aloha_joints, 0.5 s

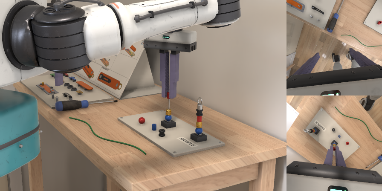R joints 101 37 -99 82 -81 88 -136, 535 -218 101, 0 0 -100, 0 100 0, 10. L joints 104 35 -95 107 -78 90 -109, 423 123 128, 0 0 -100, 0 -100 0, 128. Torso joints 346. Base. Camera -580 -701 448, 86 43 -28, 45 -89 0
[1.818, 0.605, -1.656, 1.860, -1.361, 1.567, -1.896, 1.00, 1.756, 0.649, -1.730, 1.431, -1.419, 1.542, -2.373, 0.08, 0.346, 0.000, 0.000, 0.000]

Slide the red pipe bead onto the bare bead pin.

[1.818, 0.605, -1.656, 1.860, -1.361, 1.567, -1.896, 1.00, 1.706, 0.651, -1.746, 1.439, -1.452, 1.492, -2.368, 0.22, 0.346, 0.000, 0.000, 0.000]
